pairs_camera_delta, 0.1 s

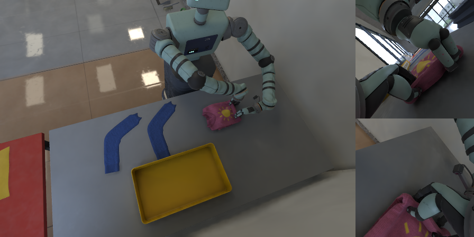R 362 -94 1119, -40 46 79, 87 -7 49, 5, tips 14 32 102, 18 49 104, 3 50 104. L 391 -15 1087, -47 47 75, 81 -10 58, 4, tips 13 -34 102, 17 -51 105, 3 -51 104. Base. Camera 998, 4 -39 -92

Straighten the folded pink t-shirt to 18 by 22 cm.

R: position x=-2 y=-2 z=-5 rotation rx=+0.3 ry=+1.4 rz=-0.6 grip=-5 thumb thumb_x=+1 thumb_y=+10 thumb_z=-3 index index_x=+0 index_y=-7 index_z=-2 middle middle_x=+1 middle_y=-4 middle_z=-1 | L: position x=-1 y=-1 z=-6 rotation rx=+0.7 ry=+1.9 rz=-0.8 grip=-4 thumb thumb_x=+1 thumb_y=-9 thumb_z=-3 index index_x=+0 index_y=+9 index_z=-3 middle middle_x=+1 middle_y=+4 middle_z=-1 | base forward=+0 left=+0 turn_left=+0.0
